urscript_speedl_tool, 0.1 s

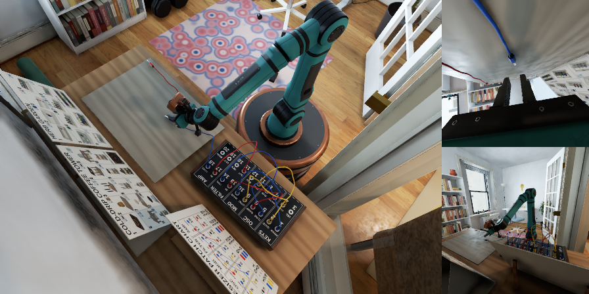R -157 1046 679, -70 57 43, -53 -1 -85, 21. Base. Camera 1113, 5 89 44, 100 -6 0

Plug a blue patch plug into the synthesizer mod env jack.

speedl(in_tool([0.072, 0.003, 0.045, 0.00, 0.00, 0.00]), a=5)
rq_move(206)
set_base([0.000, 0.000, 0.00])
